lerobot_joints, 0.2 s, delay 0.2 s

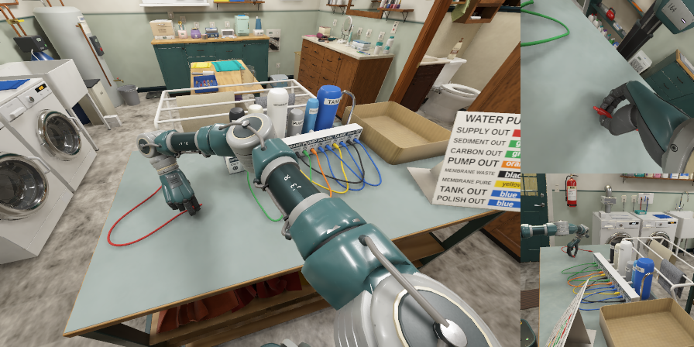R joints 91 15 -111 52 -56 105 40, 558 -97 879, 1 -6 -100, -100 6 -1, 9, tips 16 36 123, 24 60 125, 6 60 124, -10 40 58, -21 41 52. Torso joints 655. Base. Head -36 43. Camera 123 -50 1382, 59 -43 -68, -59 -81 0
{"j1.pos": 91.4, "j2.pos": 15.2, "j3.pos": -111.1, "j4.pos": 52.3, "j5.pos": -55.9, "j6.pos": 105.2, "j7.pos": 39.7, "grip.pos": 9, "thumb_x.pos": 15.6, "thumb_y.pos": 36.0, "thumb_z.pos": 123.0, "index_x.pos": 23.5, "index_y.pos": 60.0, "index_z.pos": 124.5, "middle_x.pos": 5.9, "middle_y.pos": 59.5, "middle_z.pos": 123.9, "ring_x.pos": -9.6, "ring_y.pos": 40.2, "ring_z.pos": 57.9, "little_x.pos": -21.3, "little_y.pos": 40.7, "little_z.pos": 52.3, "t1.pos": 655.0, "forward.pos": 0.0, "left.pos": 0.0, "turn_left.pos": 0.0, "pan.pos": -35.9, "tilt.pos": 42.9}

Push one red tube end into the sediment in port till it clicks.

{"j1.pos": 100.3, "j2.pos": 22.2, "j3.pos": -108.5, "j4.pos": 65.2, "j5.pos": -60.0, "j6.pos": 103.4, "j7.pos": 35.6, "grip.pos": 0, "thumb_x.pos": 16.6, "thumb_y.pos": 52.2, "thumb_z.pos": 117.1, "index_x.pos": 21.7, "index_y.pos": 51.0, "index_z.pos": 121.9, "middle_x.pos": 5.2, "middle_y.pos": 50.6, "middle_z.pos": 120.4, "ring_x.pos": -10.5, "ring_y.pos": 41.7, "ring_z.pos": 56.1, "little_x.pos": -21.2, "little_y.pos": 41.4, "little_z.pos": 51.2, "t1.pos": 655.2, "forward.pos": 0.2, "left.pos": -0.1, "turn_left.pos": 0.0, "pan.pos": -35.9, "tilt.pos": 42.9}
